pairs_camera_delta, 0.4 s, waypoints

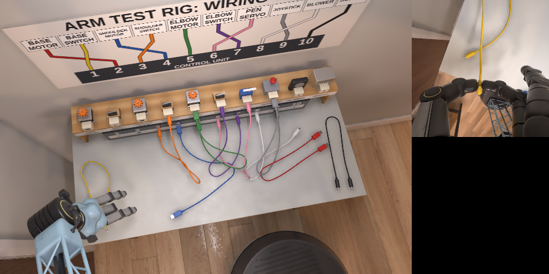R -320 256 1035, 9 23 97, 81 -58 7, 5, tips 0 -16 157, 30 95 176, 0 12 159, -30 94 176. Base. Camera 1157, 0 -30 -96

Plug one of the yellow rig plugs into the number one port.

position x=+13 y=-20 z=-2 rotation rx=+0.0 ry=-9.6 rz=-32.3 grip=-5 thumb thumb_x=+0 thumb_y=+12 thumb_z=-7 middle middle_x=+0 middle_y=-20 middle_z=-12 ring ring_x=+0 ring_y=+0 ring_z=-1 | base forward=+0 left=+0 turn_left=+0.0
